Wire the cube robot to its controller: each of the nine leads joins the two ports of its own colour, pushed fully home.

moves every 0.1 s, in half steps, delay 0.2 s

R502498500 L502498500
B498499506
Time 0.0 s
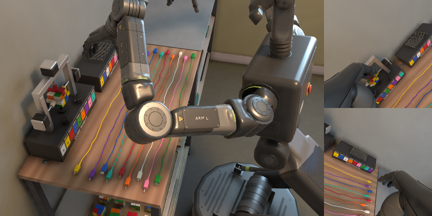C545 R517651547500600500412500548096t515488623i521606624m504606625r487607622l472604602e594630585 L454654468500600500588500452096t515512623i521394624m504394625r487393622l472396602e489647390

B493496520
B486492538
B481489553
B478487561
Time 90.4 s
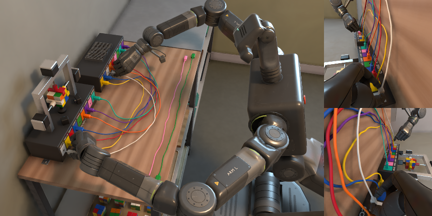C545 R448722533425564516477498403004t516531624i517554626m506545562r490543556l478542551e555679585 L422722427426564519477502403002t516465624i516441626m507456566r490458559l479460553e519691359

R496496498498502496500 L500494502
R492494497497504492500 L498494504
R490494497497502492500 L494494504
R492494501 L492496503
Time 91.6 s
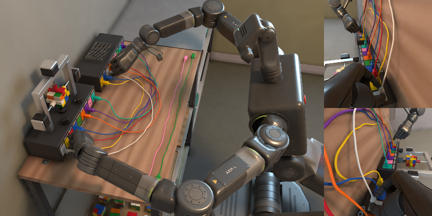C545 R445721533428568516476498403004t517531624i517554626m506545562r490543556l478542551e553680583 L420722427426564519477502403001t516465624i516441626m507456566r490458559l479460553e517691361

R496500504t502531487i505470484m500499502 L496498500t502473488i505528486
R490500507t503535484i507467481m500500501 L490500501t503466483i506533481m500500499
R487500511 L486500501500500500500r500500499l500500499
R481502513r500500499 L480502500m500499498
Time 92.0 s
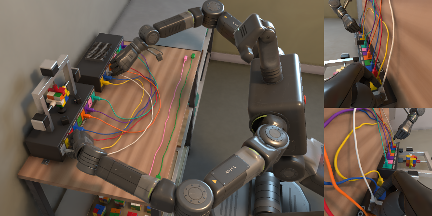C545 R445721533428568516476498403002t517532624i516553625m506544564r490543557l478542551e552680583 L420722427426564519476502403000t516464624i517442625m507456565r490457558l478459552e517692361

R479504516m500500499 L478504498i506533482r499500498
R479502518t502533484 L480504498
Ri508466479 L482502499
hold
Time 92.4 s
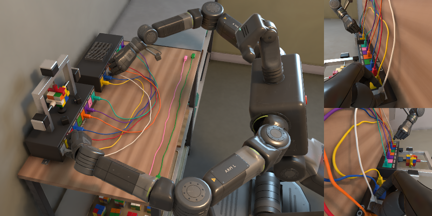C545 R443721533428568516476498403002t518533624i516554625m507545563r490543556l478542551e551682582 L419722427426565520476502403000t516464624i517443625m507455563r490457556l478459551e515692363

hold
L482500499t504466482i507535480r500499500
L480500502
hold
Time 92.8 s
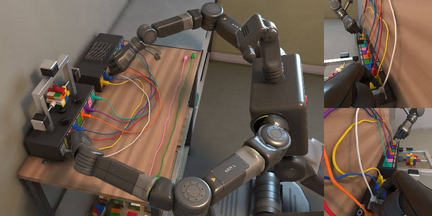C545 R443721533429568515477498403002t518533623i516554625m507545563r490543556l478542551e550683582 L418722427427565520475502403000t516464624i517443625m507455563r489457556l478459551e515692364

Lt504466482
L486500499i507536479
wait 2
R483502517t502535483i508464478 L480502496
R484502521t502528488i506472485 Lt502473488i505528486
